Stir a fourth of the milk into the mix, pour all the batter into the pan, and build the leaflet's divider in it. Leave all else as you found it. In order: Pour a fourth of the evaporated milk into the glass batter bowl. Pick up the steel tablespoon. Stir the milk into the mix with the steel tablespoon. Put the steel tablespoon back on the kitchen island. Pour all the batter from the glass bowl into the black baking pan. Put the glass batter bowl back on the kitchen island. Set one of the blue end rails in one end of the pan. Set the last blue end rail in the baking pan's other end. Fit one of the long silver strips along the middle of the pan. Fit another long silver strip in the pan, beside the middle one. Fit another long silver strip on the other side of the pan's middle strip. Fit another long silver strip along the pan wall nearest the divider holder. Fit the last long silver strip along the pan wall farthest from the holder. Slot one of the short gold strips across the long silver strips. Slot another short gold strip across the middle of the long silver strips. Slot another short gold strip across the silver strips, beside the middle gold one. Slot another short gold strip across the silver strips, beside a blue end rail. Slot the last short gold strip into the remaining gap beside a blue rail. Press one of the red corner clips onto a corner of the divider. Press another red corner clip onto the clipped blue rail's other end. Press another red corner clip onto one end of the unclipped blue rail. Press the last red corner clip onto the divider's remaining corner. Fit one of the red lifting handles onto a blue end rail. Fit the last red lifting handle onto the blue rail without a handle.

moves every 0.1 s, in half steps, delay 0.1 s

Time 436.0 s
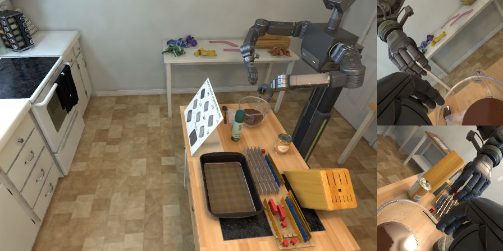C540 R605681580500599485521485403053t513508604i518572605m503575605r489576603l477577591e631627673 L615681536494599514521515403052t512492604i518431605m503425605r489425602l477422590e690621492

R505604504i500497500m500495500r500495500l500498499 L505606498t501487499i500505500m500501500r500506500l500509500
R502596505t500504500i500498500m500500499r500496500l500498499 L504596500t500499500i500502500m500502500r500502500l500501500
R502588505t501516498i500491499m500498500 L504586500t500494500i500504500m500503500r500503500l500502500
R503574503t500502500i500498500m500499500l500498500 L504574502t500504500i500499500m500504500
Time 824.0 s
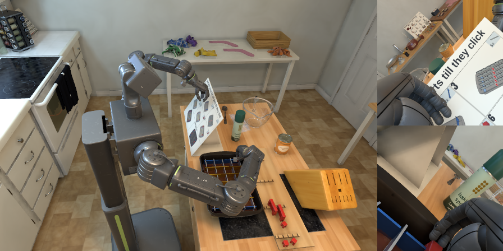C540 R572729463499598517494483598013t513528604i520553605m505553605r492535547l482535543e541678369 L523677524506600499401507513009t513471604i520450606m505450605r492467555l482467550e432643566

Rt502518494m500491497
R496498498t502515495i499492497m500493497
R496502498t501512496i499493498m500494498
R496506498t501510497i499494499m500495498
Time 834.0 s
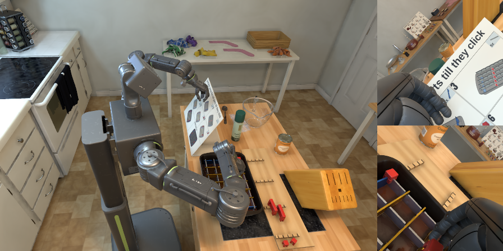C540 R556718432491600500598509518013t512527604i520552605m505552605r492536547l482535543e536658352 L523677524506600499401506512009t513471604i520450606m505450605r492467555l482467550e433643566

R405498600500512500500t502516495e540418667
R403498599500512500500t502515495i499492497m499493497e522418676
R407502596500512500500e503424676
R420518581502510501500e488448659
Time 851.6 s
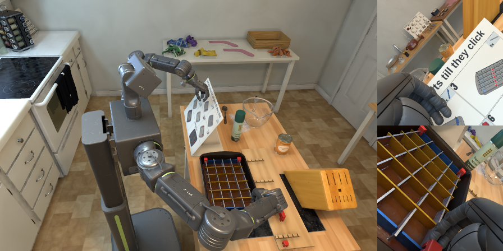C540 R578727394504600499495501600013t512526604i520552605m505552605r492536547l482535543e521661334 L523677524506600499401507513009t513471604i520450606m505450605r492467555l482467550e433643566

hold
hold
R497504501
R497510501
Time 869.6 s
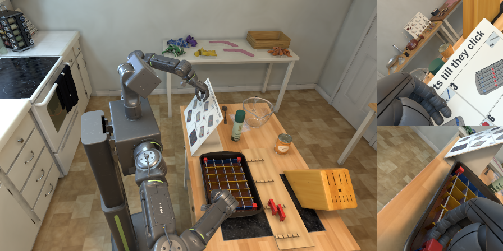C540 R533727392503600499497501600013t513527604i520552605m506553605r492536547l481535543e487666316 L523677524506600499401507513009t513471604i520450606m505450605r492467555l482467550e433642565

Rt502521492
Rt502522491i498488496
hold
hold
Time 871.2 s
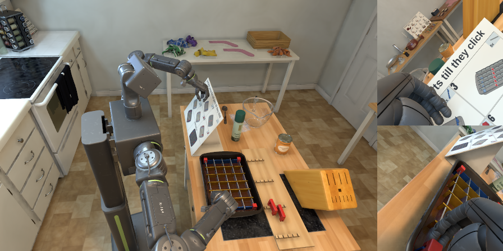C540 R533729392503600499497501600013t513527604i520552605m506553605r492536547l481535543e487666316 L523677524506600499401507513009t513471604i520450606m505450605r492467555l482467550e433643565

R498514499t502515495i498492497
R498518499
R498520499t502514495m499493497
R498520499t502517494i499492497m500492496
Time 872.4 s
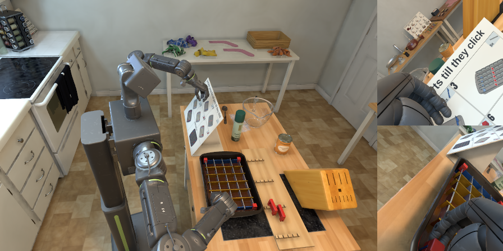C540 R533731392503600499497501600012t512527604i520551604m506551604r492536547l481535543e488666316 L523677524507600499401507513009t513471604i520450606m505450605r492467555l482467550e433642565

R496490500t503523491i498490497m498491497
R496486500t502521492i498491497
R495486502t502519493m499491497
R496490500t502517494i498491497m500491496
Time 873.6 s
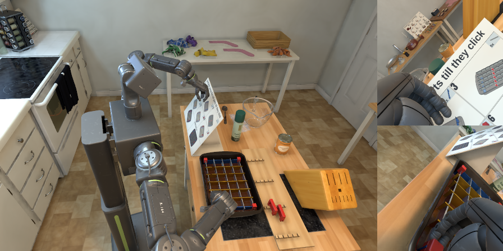C540 R533729392503600499497501600013t512526604i520552605m506552605r492536547l481535543e487666316 L523677524506600499401507513009t513471604i520450606m505450605r492467555l482467550e433643565

R498502499
hold
Rt502521492m499490496
hold
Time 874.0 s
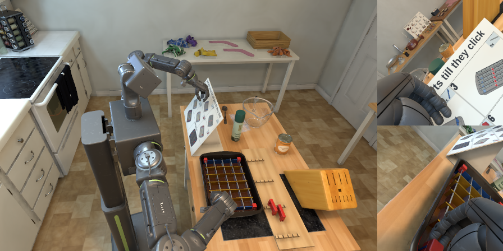C540 R533730392503600499498501600013t512526604i520552605m505552604r492536547l481535543e487666316 L523677524506600499401507513009t513471604i520450606m505450605r492467555l482467550e433643565

Rt501515495i499493498m500493497
Rt500505499i500498499m500497499
Rt500499500i500501500m501500500
Rt500499500i500501500m500501500
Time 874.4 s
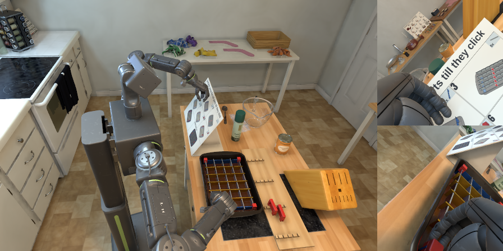C540 R533730392503600499497501600014t512526604i520552605m505552605r492536547l481535543e487666316 L523677524506600499401507513009t513471604i520450606m505450605r492467555l482467550e433643565

Rt500499500i500502500m500502500
Rt500499500
Rm500501500
hold
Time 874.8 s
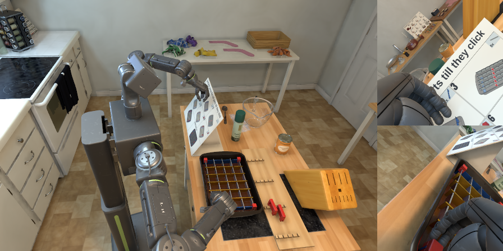C540 R533730392503600499497501600018t512524605i520554605m505554605r492536547l481535543e487666316 L523677524506600499401507513009t513471604i520450606m505450605r492467555l482467550e433643565

Rr500499501l500499501
Ri500501500l500500502
Rm500501500r500498505l500499503
Rr500499504l501498505
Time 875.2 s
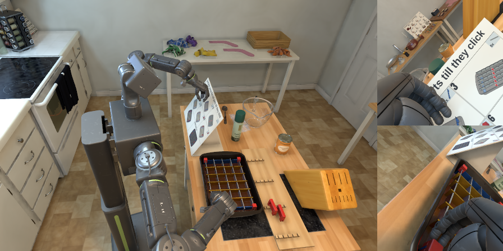C540 R533730392503600499497501600018t512523605i520554605m505554605r492535548l481535544e487666316 L523677524506600499401507513009t513471604i520450606m505450605r492467555l482467550e433643565

Rl501499503
R498488499r500500502l500500502
R498468499r500500502l500500501
R507448499500506500500
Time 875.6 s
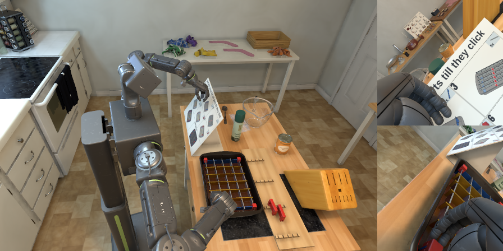C540 R533730392503600499497501600019t512523605i520555605m505555605r492534552l482534548e487666316 L523677524506600499401507513009t513471604i520450606m505450605r492467555l482467550e433643565

R524436500500516500500r500500502l500500501
R543442497500528500500r500500502l500500501
R559464496500536500500
R569484493499542502500l501499501
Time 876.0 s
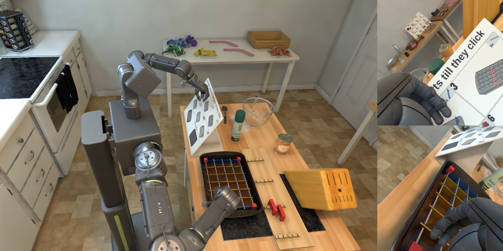C540 R536721392503600499505501600019t512523605i520555605m505555605r492534554l482534549e486666316 L523677524506600499401507513009t513471604i520450606m505450605r492467555l482467550e433643565

R573496493499544502500
R576498492500546500500
R575498494500546500500
R573498493500546500500
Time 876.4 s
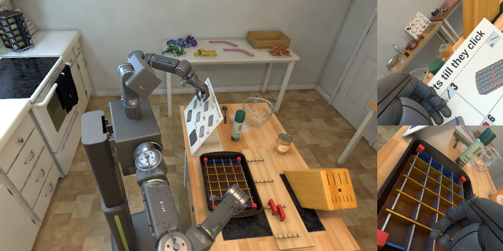C540 R549719391501600498530502595019t512523605i520555605m505555605r492534555l482533550e491664317 L523677524506600499401507513009t513471604i520450606m505450605r492467555l482467550e433643565

R573498493500546500500
R573500493500546500500
R575500494500546500500
R575500494498546499500
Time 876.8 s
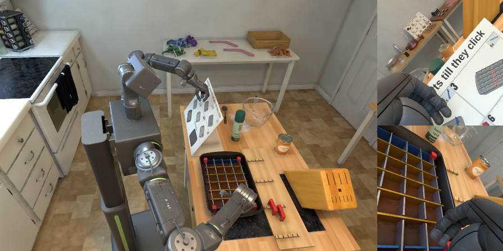C540 R562718390499600498555502584019t512523605i520555605m505555605r492534555l482533550e498662319 L523677524506600499401507513009t513471604i520450606m505450605r492467555l482467550e433643565

R576500492498546499500
R576498492498546499500
R574498491500546500500
R573498493500546500500
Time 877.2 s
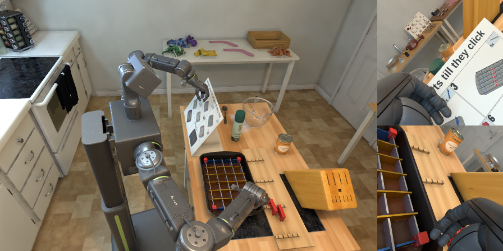C540 R575719388497600498575504566019t512523605i520555605m505555605r492534555l482533550e506661323 L523677524506600499401507513009t513471604i520450606m505450605r492467555l482467550e433643565

R573500493500546500500e548484535
R575500494498546499500
R576498492498546499500
R576498492498544499500
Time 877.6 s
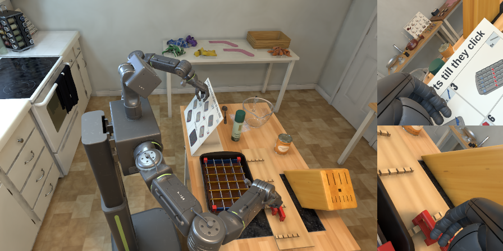C540 R588719387496600499590504543019t512523605i520555605m505555605r492534555l482533550e514659328 L523677524507600499401507513009t513471604i520450606m505450605r492467555l482467550e433642566

R574500491498544499500
R567514492498542499500
R557534495498536499500
R541542496498526499500
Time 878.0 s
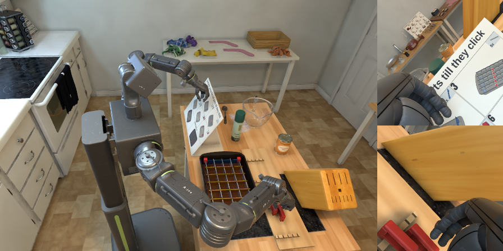C540 R601719386495600500598505518019t512523605i520555605m505555605r492534555l482533550e523657336 L523677524506600499401507512009t513471604i520450606m505450605r492467555l482467550e433642565

hold
hold
R498502499
hold
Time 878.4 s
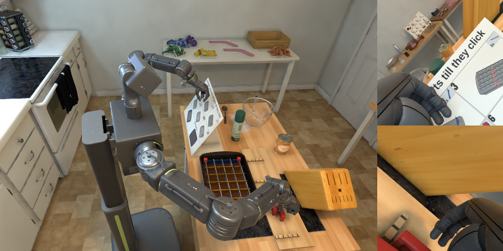C540 R607724386494600500600506507019t512523605i520555605m505555605r492534555l482533550e527659340 L523677524506600499401507513009t513471604i520450606m505450605r492467555l482467550e432643566

R498500499
R498502499
R499512502
R498522504
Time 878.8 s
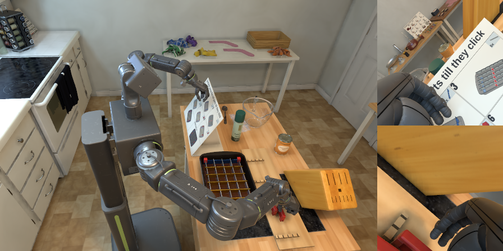C540 R606725386495600499600505507019t512523605i520555605m505555605r492534555l482533550e527659340 L523677524506600499401507513009t513471604i520450606m505450605r492467555l482467550e432643566

R497528501
R497526501
R498516499
hold
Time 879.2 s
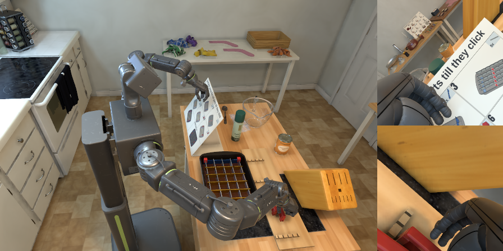C540 R606729386495600499600505507019t512523605i520555605m505555605r492534555l482533550e528660341 L523677524506600499401507513009t513471604i520450606m505450605r492467555l482467550e432643566

hold
hold
Rt500503500i500498500m500498500
Rt500505500i500496500m500496500
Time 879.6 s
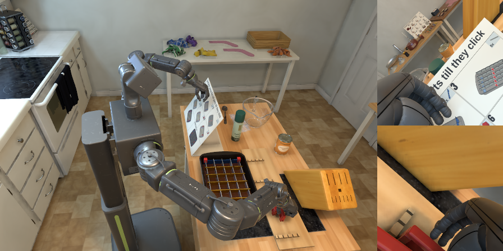C540 R607730386495600499600505507019t512523605i520555605m505555605r492534555l482533550e528661341 L523677524506600499401507513009t513471604i520450606m505450605r492467555l482467550e432643566

Rm500496500
Rt500504500i500496500m500496500
Rt501511496i499496498m500495498
Rt503526488i498489495m499489494r500500498l500500498
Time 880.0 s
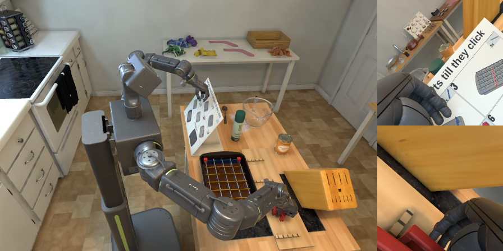C540 R607730386495600499600505507012t512527605i520552605m505552605r492534555l482533550e528661341 L523677524506600499401507513009t513471604i520450606m505450605r492467555l482467550e432643566

Rt505535481i497484493m499485491
Rt504531483m499485492r500500497l501500498
Rt505533481i497482493m499483491l501500498
Rt505532482i497483493r500500498
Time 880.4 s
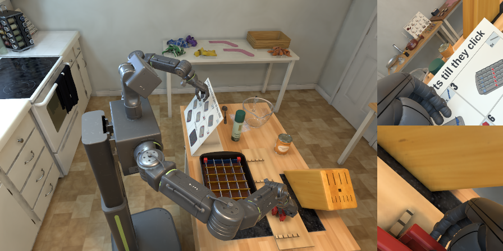C540 R607730386495600499600505507008t512530604i520551604m506551604r492534553l482533548e528661341 L523677524506600499401507513009t513471604i520450606m505450605r492467555l482467550e432643566

Rt505529484i496485493m499485492r500500498l500500498
Rt505526487i495488495m500487494r500500498l500500498
Rt504523489i496490496m499489495r500500498
R497484501t504519492i498492497m497491496r500500498l500500498e502488501 Le503498499
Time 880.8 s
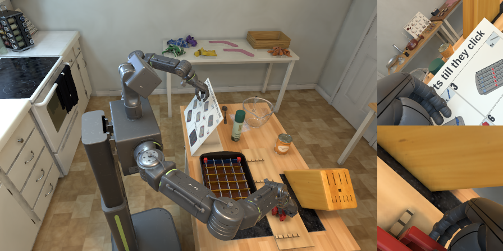C540 R607730386495600499600505507008t512530604i520550604m508551604r492534551l483533546e528661341 L523677524506600499401507513009t513471604i520450606m505450605r492467555l482467550e432643566

R497460501t503518493r500500498l500501498
R494430504t503517493i498492497r500501498
R490404509500496500500i498491497
R477408527500486500500t503519492i498490497l500501499
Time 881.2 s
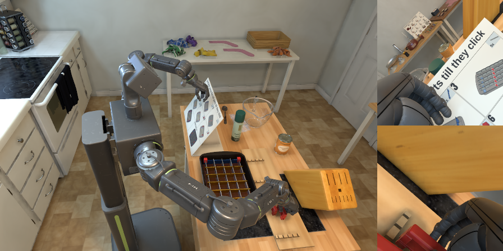C540 R607725386495600499600505507009t512530604i520551605m506551605r492534548l482534544e527658340 L523677524506600499401507513009t513471604i520450606m505450605r492467555l482467550e432642565

R462440551500470500500t503521491i498489496m499489495r499501499
R449472571502460501500t503524489i498487495m499488494
R443492580502456501500l500501500e503494503
R441498583502454501500t503525489i499486495m499487494r500501499e506494507
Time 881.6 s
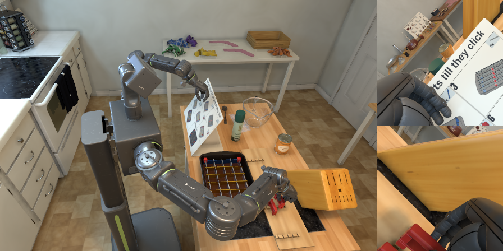C540 R601713393495600499598505520009t513530604i519551605m505551605r491535547l482535543e525655338 L523677524506600499401507513009t513471604i520450606m505450605r492467555l482467550e432642565

R440500585502452501500e509490510
R438500584501452503500e513498515
R438498584501454503500t503524489m500488494e516498518
R438500584502454501500t503522491i497488496m500489495e520498524
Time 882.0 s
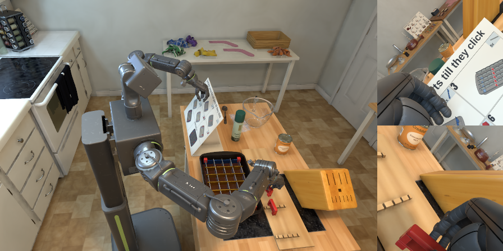C540 R592713408496600498589505546008t512530604i521551605m504551605r492536547l482535543e526654340 L523677524506600499401507513009t513471604i520450606m505450605r492467555l482467550e432642565

R438500584502454501500t502520492i498489496m500490496
R438500584502452501500t502519492i498490496
R439498582502452501500t502518493m500491496
R439498582502454501500t502516494i498492497m500492496
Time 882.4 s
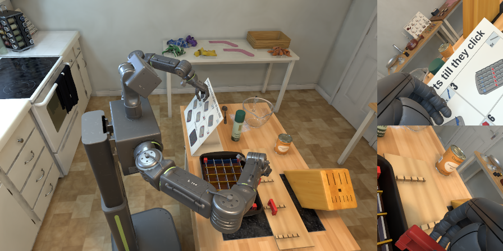C540 R581713422496600497573505569009t512530604i520551605m505551605r492536547l482535543e529654343 L523677524506600499401507513009t513471604i520450606m505450605r492467555l482467550e432642565

R441498583502454501500
R441500583502454501500t502515494e531496549
R438500584502454501500t502516494e531492553
R439500582502454501500t502517494i499491497
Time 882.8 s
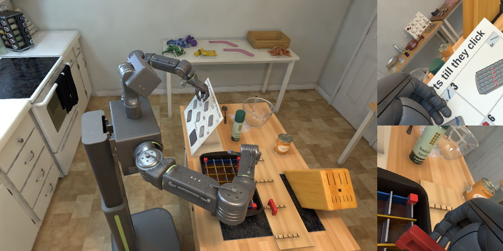C540 R572713437497600496551505586009t512529604i520551605m505551605r492536547l482535543e534653350 L523677524506600499401507513009t513471604i520450606m505450605r492467555l482467550e432642565

R439498582500454500500t502520492i499490496m499490496
R439498582500454500500t503522491i498489496m499490495
R439498582502454501500t503521491
R445508574502458501500i498490496
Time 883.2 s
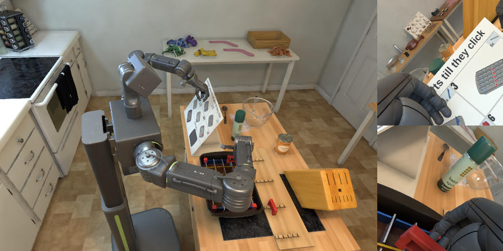C540 R561713451498600495525505597009t512529604i520550605m505551605r492536547l482535543e539653360 L523677524506600499401507512009t513471604i520450606m505450605r492467555l482467550e432642565

R455526561502464501500e521514557
R469538541502476501500
R482542521
R491534505
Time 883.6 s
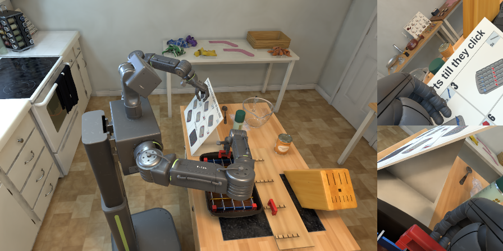C540 R554716463498600495503505600009t512530604i520551605m505551605r492536547l482535543e543655370 L523677524506600499401507513009t513471604i520450606m505450605r492467555l482467550e432642565

R496520498
hold
hold
hold
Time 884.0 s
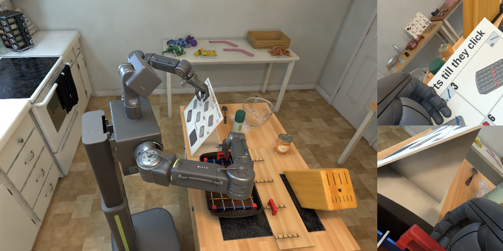C540 R553721464498600495502505600009t512530604i520551605m505551605r492536547l482535543e543657371 L523677524506600499401507513009t513471604i520450606m505450605r492467555l482467550e432642565

R498500495504496500500
R499502493506492501500
R498502490508488501500
R500504491508488501500t502520492
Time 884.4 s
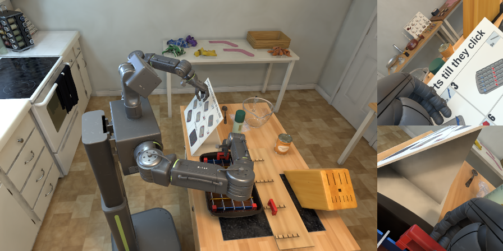C540 R553721464498600497500503600009t512530604i520551605m505551605r492536547l482535543e543658371 L523677524506600499401507513009t513471604i520450606m505450605r492467555l482467550e432642565

R498506495
R499508497
R498508499
R498508499
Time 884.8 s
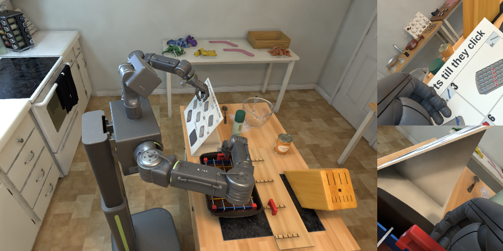C540 R553722463498600500494499600009t512529604i520551605m505551605r492536547l482535543e543661369 L523677524506600499401507513009t513471604i520450606m505450605r492467555l482467550e432642565

hold
hold
R497500497
hold
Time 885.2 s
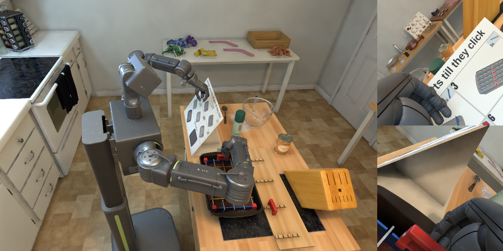C540 R553723463498600500494499600009t512529604i520551605m505551605r492536547l482535543e543661369 L523677524506600499401507513009t513471604i520450606m505450605r492467555l482467550e432642565

Rt501519492m500491496
hold
hold
hold
